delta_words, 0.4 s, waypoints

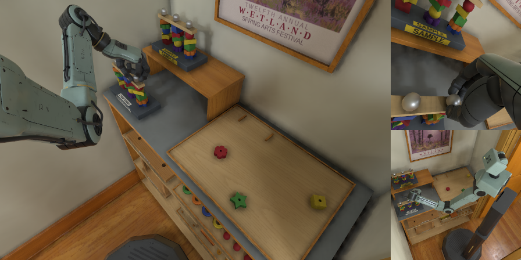R -234 502 697, 3 100 0, 99 -3 16, 18, tips 19 38 148, 31 75 150, 8 75 149, -13 52 67. Base. Camera 678, 0 76 64, 100 0 0

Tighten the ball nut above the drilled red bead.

R up 1 ccw 6 open 1t499500500i501500500m500501500r500500500 B500500500
